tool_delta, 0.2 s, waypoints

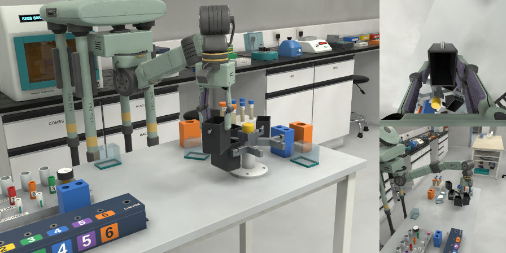R 55 299 1019, 0 100 0, -90 0 44, 47. Base. Camera 1302, -1 29 96, 100 4 0

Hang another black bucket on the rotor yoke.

R454467494501499520488 B500500500
